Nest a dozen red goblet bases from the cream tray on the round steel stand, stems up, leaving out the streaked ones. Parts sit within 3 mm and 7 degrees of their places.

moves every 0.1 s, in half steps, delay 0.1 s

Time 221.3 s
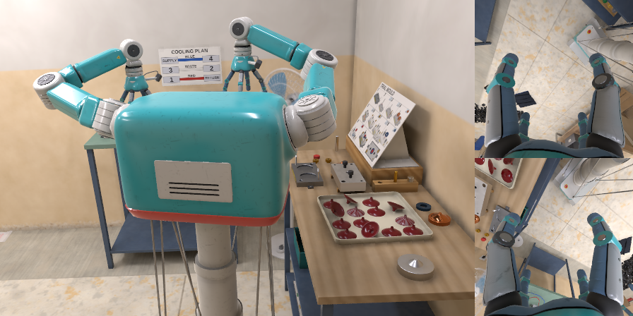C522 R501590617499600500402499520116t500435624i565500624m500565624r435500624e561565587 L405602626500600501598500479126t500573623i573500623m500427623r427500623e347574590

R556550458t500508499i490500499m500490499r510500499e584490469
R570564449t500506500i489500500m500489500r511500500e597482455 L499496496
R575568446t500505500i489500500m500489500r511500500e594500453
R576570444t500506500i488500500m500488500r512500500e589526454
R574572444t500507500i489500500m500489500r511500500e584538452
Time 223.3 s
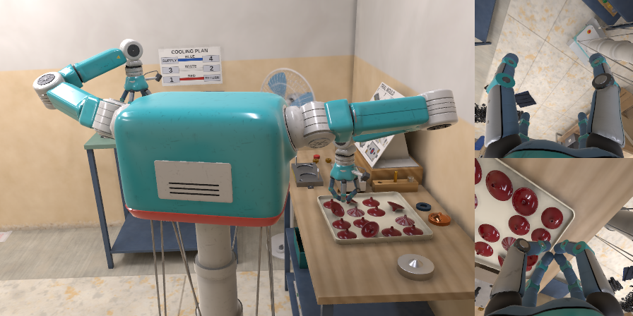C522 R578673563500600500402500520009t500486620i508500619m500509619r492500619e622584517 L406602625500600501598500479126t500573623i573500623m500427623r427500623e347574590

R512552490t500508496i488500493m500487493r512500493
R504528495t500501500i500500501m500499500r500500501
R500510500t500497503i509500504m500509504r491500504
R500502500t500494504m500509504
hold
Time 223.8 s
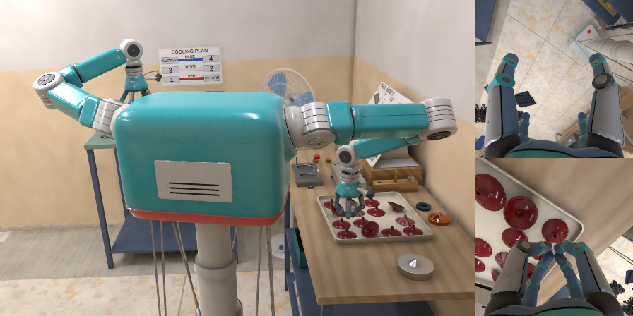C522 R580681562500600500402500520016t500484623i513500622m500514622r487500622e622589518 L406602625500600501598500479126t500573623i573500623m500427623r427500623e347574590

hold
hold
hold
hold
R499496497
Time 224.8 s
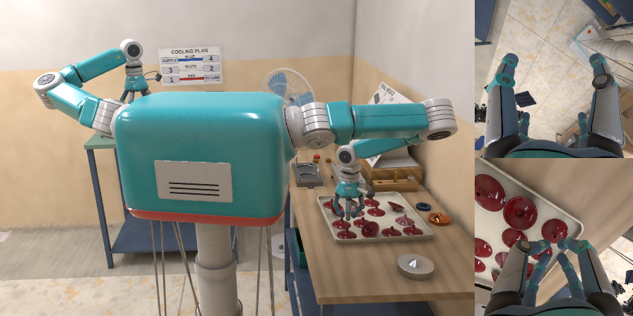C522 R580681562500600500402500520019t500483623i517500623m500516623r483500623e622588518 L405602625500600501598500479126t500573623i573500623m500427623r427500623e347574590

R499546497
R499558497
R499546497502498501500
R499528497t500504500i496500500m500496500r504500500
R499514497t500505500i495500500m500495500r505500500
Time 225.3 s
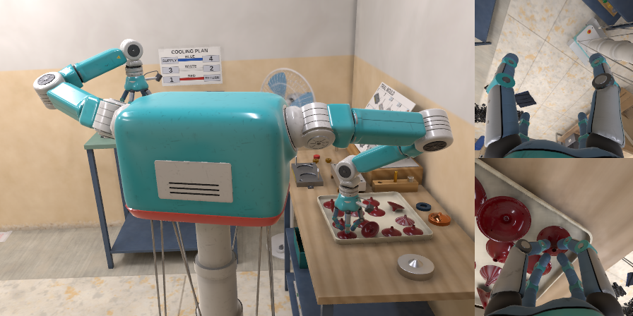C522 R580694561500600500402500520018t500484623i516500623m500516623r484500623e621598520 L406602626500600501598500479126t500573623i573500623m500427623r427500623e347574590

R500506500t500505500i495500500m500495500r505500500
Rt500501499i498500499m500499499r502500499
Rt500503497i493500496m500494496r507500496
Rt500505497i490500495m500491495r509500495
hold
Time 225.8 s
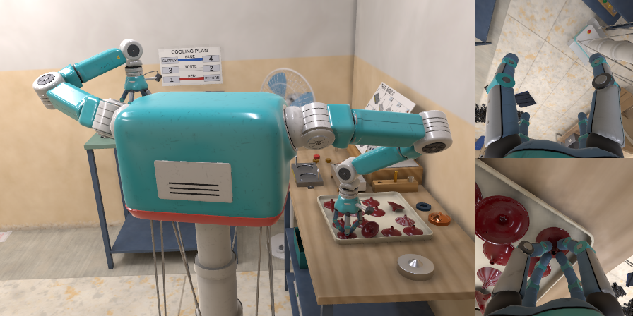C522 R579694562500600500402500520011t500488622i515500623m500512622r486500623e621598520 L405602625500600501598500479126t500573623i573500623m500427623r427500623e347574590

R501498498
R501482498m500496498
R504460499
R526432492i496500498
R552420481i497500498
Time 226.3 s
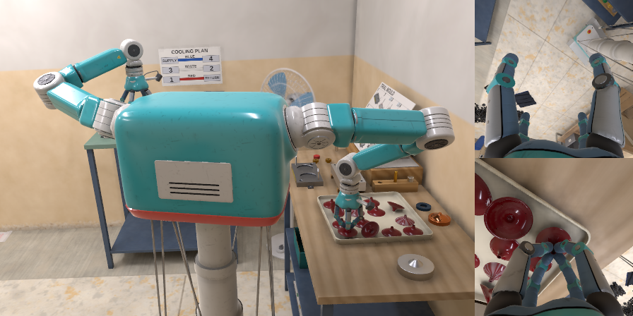C522 R581689561500600500402500520006t500489622i510500621m500508621r490500621e621595519 L406602626500600501598500479126t500573623i573500623m500427623r427500623e347574590

R578444460
R595474439
R592486416
R577486398
R563484387
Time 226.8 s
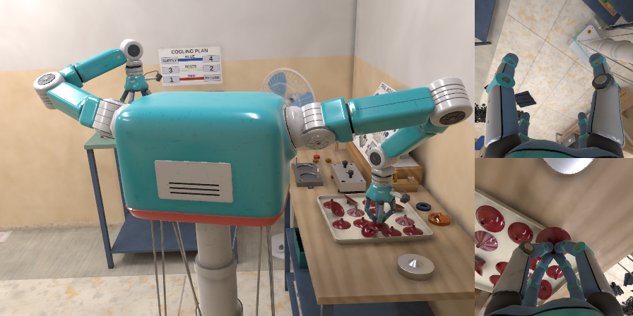C522 R605678543500600500402500519006t500489622i510500621m500508621r490500621e619569498 L406602626500600501598500479126t500573623i573500623m500427623r427500623e347574590

R553484383
R548488386i497500499
R543492394
R530502424
R518510456
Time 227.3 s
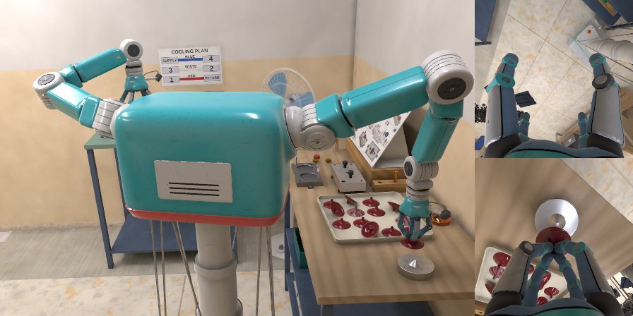C522 R617676515500600501402500520006t500489622i510500621m500508621r491500621e612555490 L405602625500600501598500479126t500573623i573500623m500427623r427500623e347574590

R509510480498500499500m500496498
R503508492
hold
hold
R500498500
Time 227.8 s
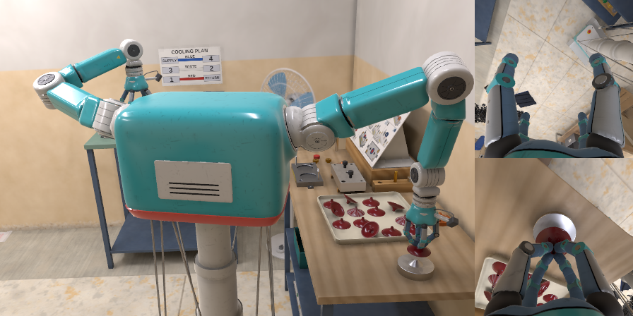C522 R619678513500600500402500520006t500489622i510500621m500508621r491500621e613556490 L406602625500600501598500479126t500573623i573500623m500427623r427500623e347574590

hold
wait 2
R497512501
R495526502
R497534503
R497536503
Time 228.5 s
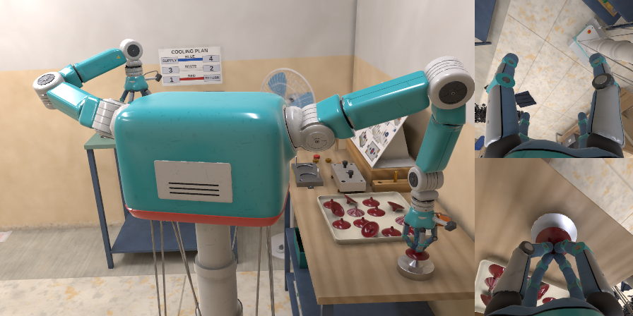C522 R618683513500600500402500520006t500489622i510500621m500508621r491500621e615560492 L406602625500600501598500479126t500573623i573500623m500427623r427500623e347574590

R497530501
R498520499i498500499m500497499r503500499
R499512497t500501500i499500500m500499500r501500500
R501506498t500499500i501500500m500501500r499500500
Rt500498500i502500500m500502500r498500500
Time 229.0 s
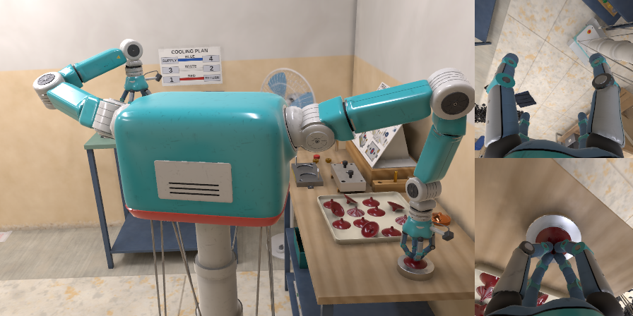C522 R617689513500600500402500520007t500489622i511500622m500509621r490500621e617566494 L406602625500600501598500479126t500573623i573500623m500427623r427500623e347574590

Rt500497500i503500500m500503500r497500500
Rt500498500i502500500m500502500r498500500
Rt500498501i502500501m500503501r497500501
R500494500t500498500i503500501m500504501r497500501
R500482500i503500501m500504501r497500501
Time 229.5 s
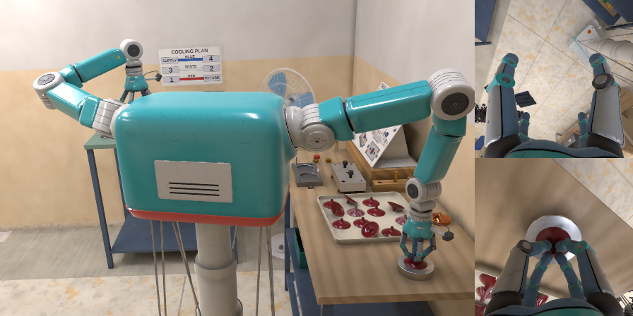C522 R618689513500600500402500520014t500485623i514500622m500512621r487500622e617566493 L406602625500600501598500479126t500573623i573500623m500427623r427500623e347574590

R500470506t500498500i503500501m500504501r497500501
R501462539m500503501
R500462575
R500472598m500501501r499500501
R500484611
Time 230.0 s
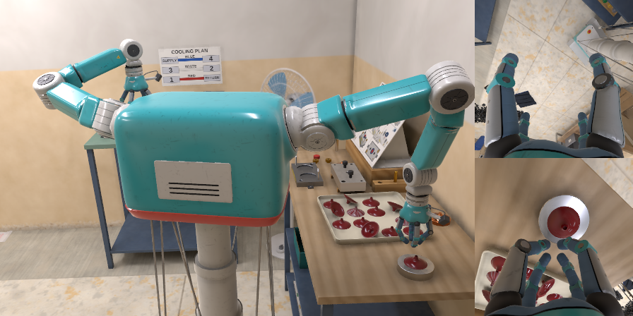C522 R617681528500600500402500520020t500483623i516500623m500516623r484500623e617563494 L405602625500600501598500479126t500573623i573500623m500427623r427500623e347574590

R503488616
R501492615
R500498611e519550554
R501504596
R499508566
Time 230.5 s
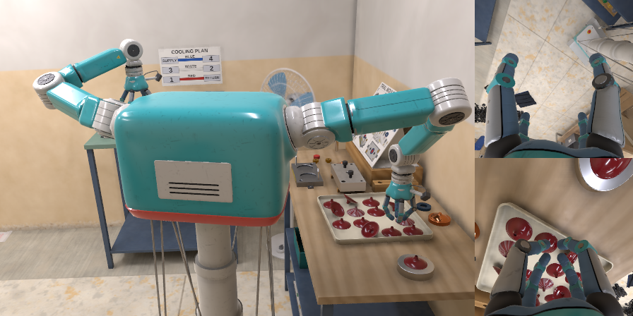C522 R617680558500600500402500519020t500483623i516500623m500517623r483500623e621576506 L406602626500600501598500479126t500573623i573500623m500427623r427500623e347573590

R499512532
R500508513
R501502504
hold
R500498500
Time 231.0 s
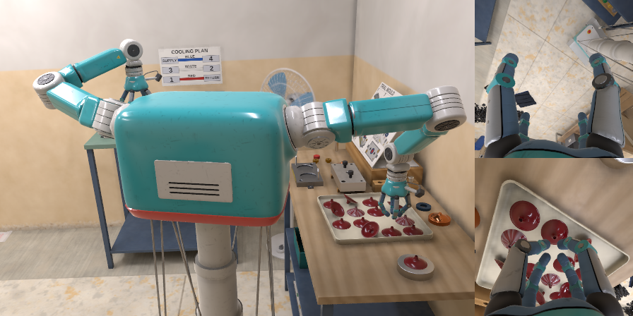C522 R617682563500600500402500520020t500483623i516500623m500517623r483500623e622579510 L405602625500600501598500479126t500573623i573500623m500427623r427500623e347573590

hold
hold
R499512497
R499526497
R501544498
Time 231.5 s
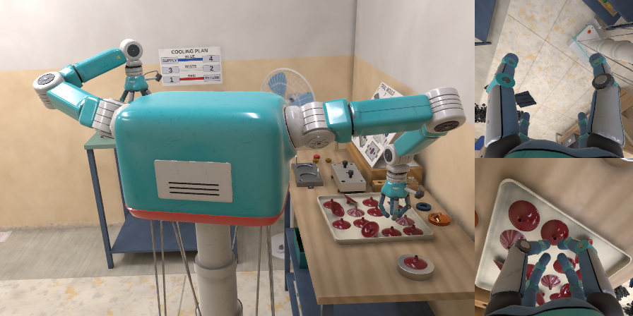C522 R617685563500600500402500520020t500483623i516500623m500517623r483500623e622581511 L405602625500600501598500479126t500573623i573500623m500427623r427500623e347573590

R501552498
R499544497
R499526497t500503500i496500500m500496500r505500500
R501512498t500504500m500495500
R498506499i498500500m500497500r506500500
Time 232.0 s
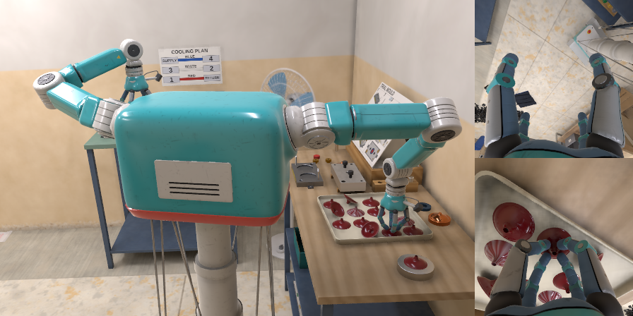C522 R617694563500600500402500520017t500485623i516500624m500516624r485500624e622588514 L405602625500600501598500479126t500573623i573500623m500427623r427500623e347573590

Rt500504500i500500499m500500499r501500499
R501506498t500504500r500500499
Rt500504501
R499506497t500501499i494500498m500493498r507500497
R497502497t500503497i491500496m500488495r511500495
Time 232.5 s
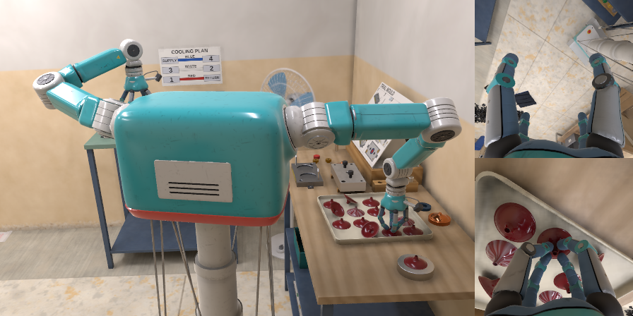C522 R618694563501600500402501520014t500490623i515500622m500517623r486500623e622588514 L405602625500600501598500479126t500573623i573500623m500427623r427500623e347573590

R497486497
R500462494i493500497m500491496r508500497
R502436477m500496499
R499424451m500497499r504500499
R499438415r504500498
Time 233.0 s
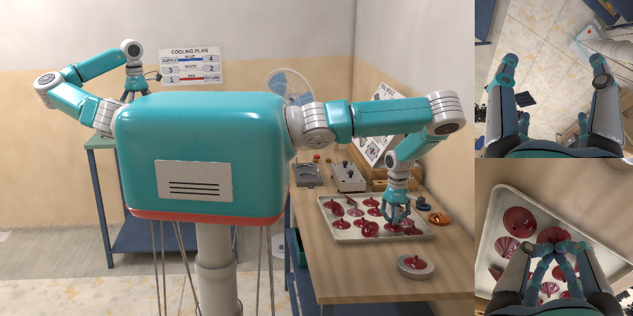C522 R618683557501600500402501520006t500490621i511500621m500510621r492500621e622578507 L405602626500600501598500479126t500573623i573500623m500427623r427500623e347573590

R499462387m500496498
R499478374t500503499i494500498m500495498r506500497
R496486375i493500497m500494497
R497492380499502502500t500504498r507499496
R499498391t500505498i492499496m500493497r508499496
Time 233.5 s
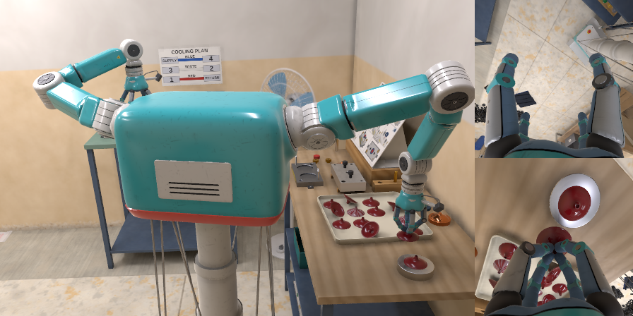C522 R617677525500600500402500520005t500491621i511500621m500509621r492500621e615559492 L405602625500600501598500479126t500573623i573500623m500427623r427500623e347573590

R499506421t500505497i491499495m500492496r509499495
R498512452i491499495r509499495
R499510478i491499495r508499495
R501506496i491499495r508499495
R500504500i491499495r508499495
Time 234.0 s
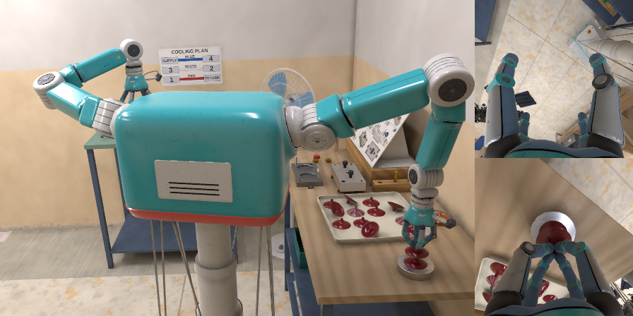C522 R618680513500600500402500521004t500491621i511500621m500509621r493500621e614557491 L406602625500600501598500479126t500573623i573500623m500427623r427500623e347573590

Ri491499495r508499495
Ri491499495r508499495
Ri491499495r508499495
Ri491499495m501492495r508499495
Ri491498495r508498496
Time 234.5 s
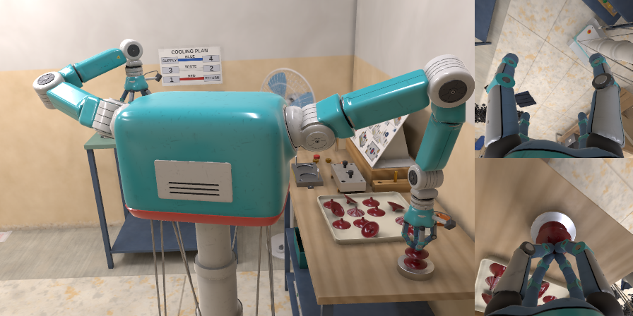C522 R617680513500600500402500521004t500491621i510500621m500509621r493500621e614558491 L405602625500600501598500479126t500573623i573500623m500427623r427500623e347573590

R500500500i491498495m501492496r508498496
R502512501i491498495m501493496r508498496
R503524503i491498495m501493496r508498496
R502528501i491498495m501493496r508498495
R500526500t500503499i493498497m501494497r506498497
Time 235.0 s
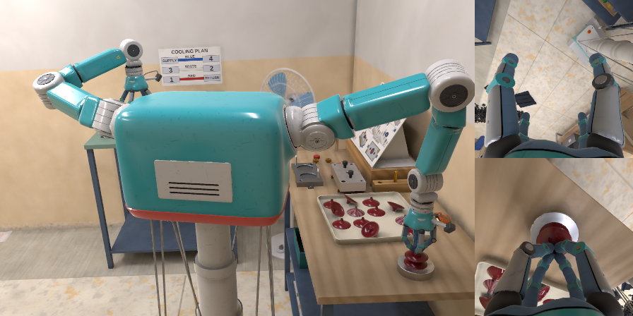C522 R618685514500600500402500521004t500491621i510500621m500509621r493500621e616562492 L406602625500600501598500479126t500573623i573500623m500427623r427500623e347573590

R500516500t500501499i498499499m500498499r502499499
Rt500499500i501500500m500501500r499500500
R501500498t500498500i502500500m500502500r498500500
Rt500497500i503500500m500503500r497500500
hold
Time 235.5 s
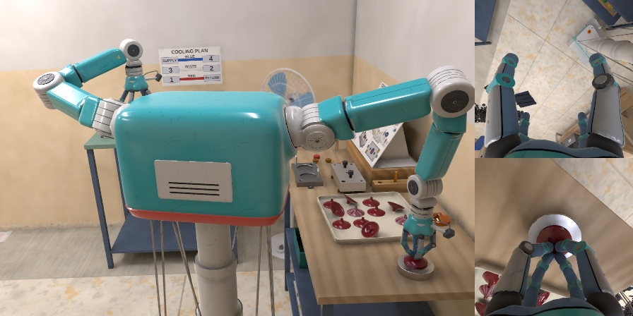C522 R618687514500600500402500521008t500489621i512500621m500511622r491500621e617564493 L405602625500600501598500479126t500573623i573500623m500427623r427500623e347573590

Rm500502500r497500500
R500494500t500498501i501500501m500503501r496500501
R500482500t500497501i502500501m500503501r495500501
R502468507t500497501i502500501m500503501
R515462542m500503501r497500501
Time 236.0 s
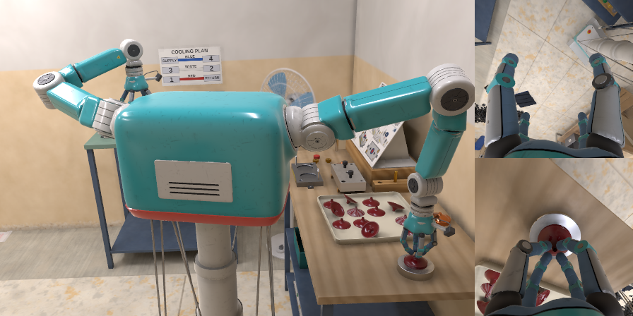C522 R618685514500600500402500521015t500485622i515500622m500514622r486500622e616563493 L406602625500600501598500479126t500573623i573500623m500427623r427500623e347573590

R527466578t500498501
R538478601i501500501
R540488612
R541494615502498501500
R542496613
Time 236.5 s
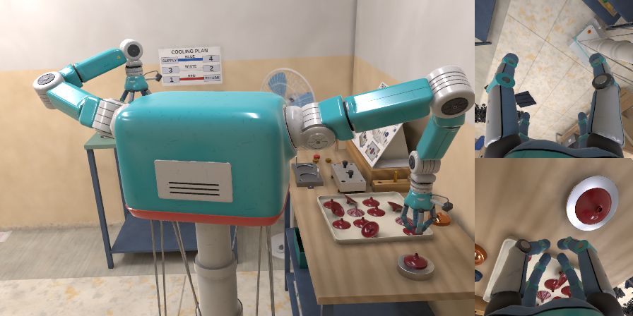C522 R627679541499600500402499520020t500483623i517500623m500516623r484500623e619568498 L406602625500600501598500479126t500573623i573500623m500427623r427500623e347573590

R539502610e519558554
R534508600e514552560
R525510566
R514512533
R504508512
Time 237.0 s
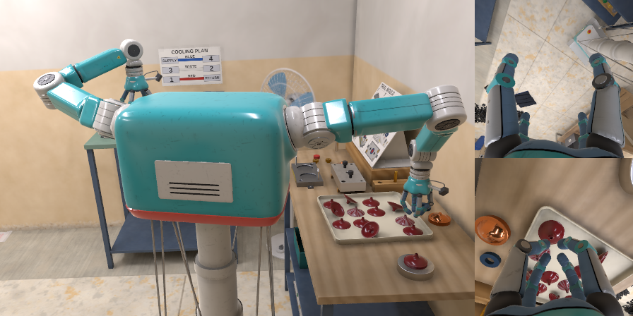C522 R635682563499600500402499520020t500483623i517500623m500516623r484500623e622580510 L406602626500600501598500479126t500573623i573500623m500427623r427500623e347574590

R502504505
R501500503
hold
hold
hold
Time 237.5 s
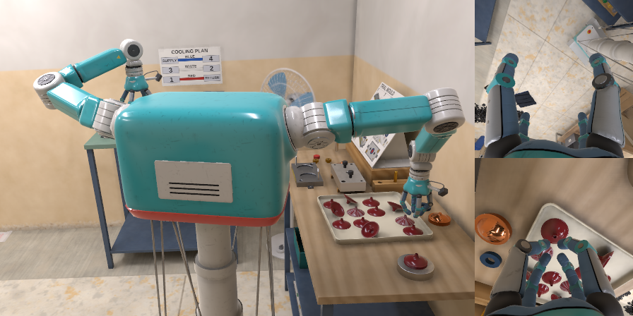C522 R635682564499600500402499520020t500483623i517500623m500516623r484500623e622581511 L406602626500600501598500479126t500573623i573500623m500427623r427500623e347574590

hold
R501510498
R501526498
R501542496498500499500
R501550496
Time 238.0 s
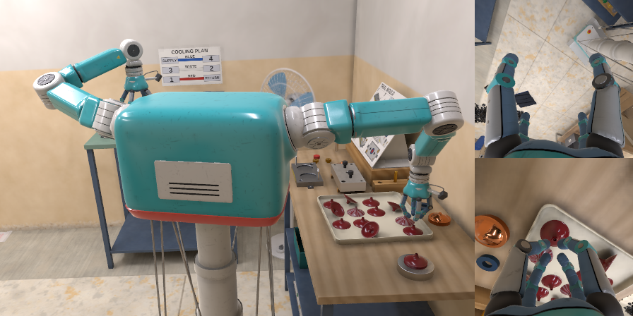C522 R636688564500600500402500520020t500483623i517500623m500516623r484500623e622585513 L406602625500600501598500479126t500573623i573500623m500427623r427500623e347574590

R501542498
R501528498t500504500i495500500m500496500r503500500
R501514498t500505500r504500500
Rt500505500i499500500m500495500r504500500
R499504497t500505500m500501500r499500500
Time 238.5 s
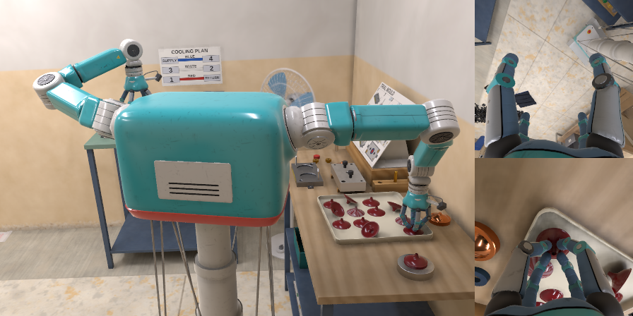C522 R636694564500600500402500520015t500487623i515500624m500515624r485500623e622589515 L405602625500600501598500479126t500573623i573500623m500427623r427500623e347574590

Rt500505500
Rt500503498i493500497m500494497r505500497
R498504499t500505496i489500495m500488495r510500495
R496500499r510500496
R498482499
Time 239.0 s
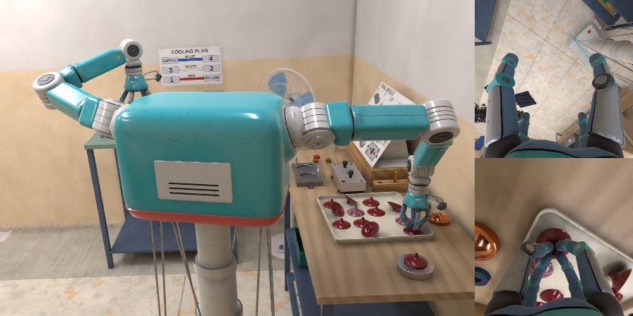C522 R636694564500600500402500520007t500490622i510500621m500511622r490500621e622589515 L405602625500600501598500479126t500573623i573500623m500427623r427500623e347574590

R500460494
R492434469m500496498
R478424439
R466436407
R458458387t500503499
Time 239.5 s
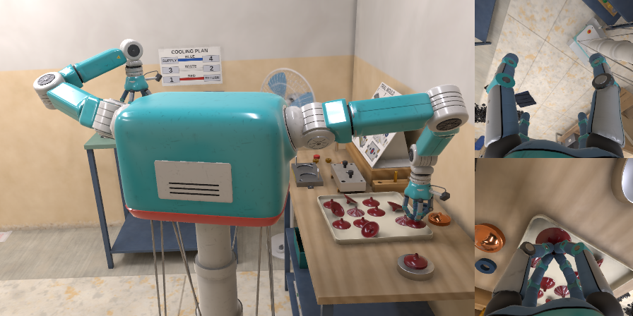C522 R633681555500600500402500520006t500491622i509500621m500510621r490500621e622578507 L405602626500600501598500479126t500573623i573500623m500427623r427500623e347574590

R455474379
R453482377
R454488381
R459494391
R472504420i496500498
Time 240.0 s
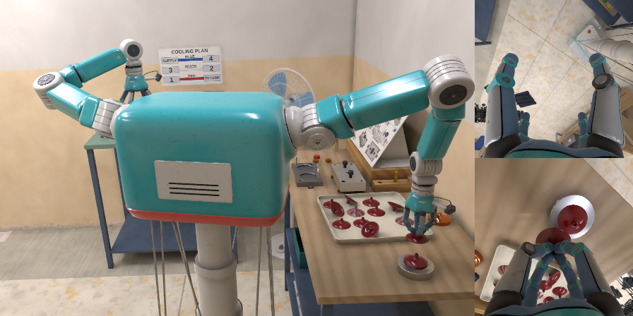C522 R620675519500600500402500520006t500491622i509500621m500510621r490500621e613556490 L405602625500600501598500479126t500573623i573500623m500427623r427500623e347574590

R483510453
R492510480
R498508493
R501504498
hold
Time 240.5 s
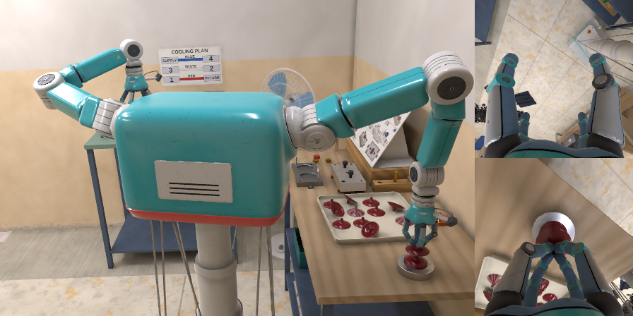C522 R618678513500600500402500520006t500491622i509500621m500510621r490500621e613556490 L406602625500600501598500479126t500573623i573500623m500427623r427500623e347574590

hold
R499514502
R499528502
R502530501
R501524498i497499499m500497499r504499498
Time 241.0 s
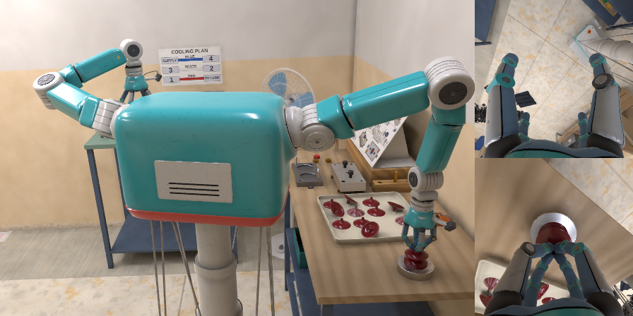C522 R618683513500600500402500520006t500491622i509500621m500510621r490500621e615560492 L406602625500600501598500479126t500573623i573500623m500427623r427500623e347574590

R498516499t500501500i499500500m500499500r501500500
R500506500t500499500i501500500m500501500r499500500
Rt500498500i502500500m500502500r498500500
R501498498t500496500i504500500m500503500r496500500
Rm500503500r497500500
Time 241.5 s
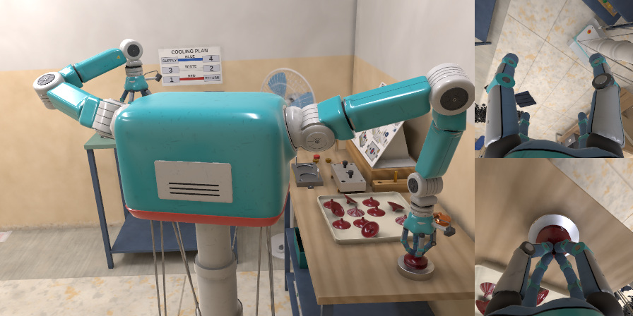C522 R618686513500600500402500520010t500488622i511500621m500512622r488500621e616563492 L405602625500600501598500479126t500573623i573500623m500427623r427500623e347574590

Rt500496500
R500494500i503500501m500503501r498500501
R500480500t500498500i503500501r498500501
R497466509m500502501r498500501
R485464546t500499501i502500501m500502501r498500501
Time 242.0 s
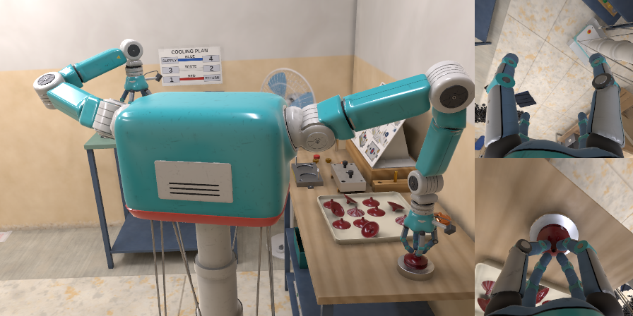C522 R618683513500600500402500520017t500484622i515500622m500515623r485500622e615561492 L406602625500600501598500479126t500573623i573500623m500427623r427500623e347574590

R476470585
R469482610
R464492621
R464496621
R467498620
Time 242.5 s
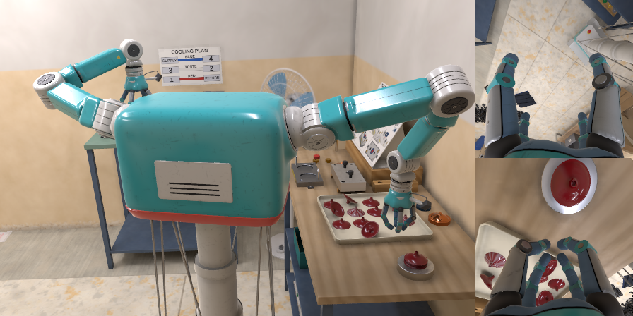C522 R610678539500600499402500520019t500484623i516500623m500516623r484500623e617565496 L406602625500600501598500479126t500573623i573500623m500427623r427500623e347574590

R467500620e522562570
R464502621
R466504617503500499500
R468510601
R479512569
